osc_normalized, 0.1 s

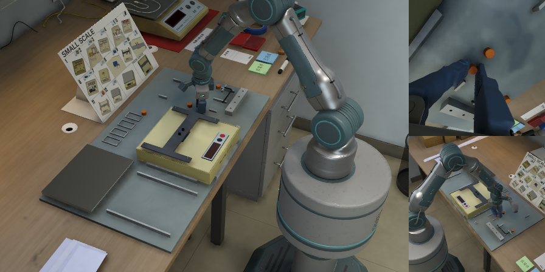R 561 -136 25, 11 -18 -98, 51 -84 21, 16. Base. Camera -149 1273 1259, 33 -67 -66, -89 -45 1

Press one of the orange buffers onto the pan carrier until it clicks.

[0.000, 0.000, 0.000, 0.000, 0.000, 0.000, 1.00, 0.000, 0.000, 0.000]
